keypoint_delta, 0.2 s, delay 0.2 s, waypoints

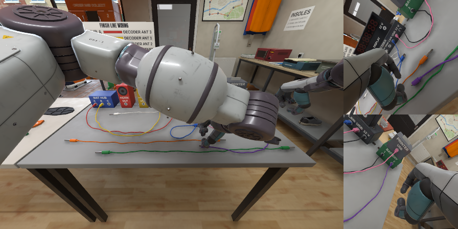R 500 253 431, 26 96 10, 0 -10 100, 5, tips 24 40 133, 26 77 136, 9 54 93. L 123 341 343, -36 92 11, -9 9 -99, 7, tips 24 -39 134, 27 -77 135, 8 -54 93. Base. Head 0 33. Camera 399, 0 55 84, 100 0 0

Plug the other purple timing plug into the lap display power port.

R500500500500500495500499504t499500500i500500500m500500500 L516520499501501500501501500t500500500i500500500m500500499 B500500500
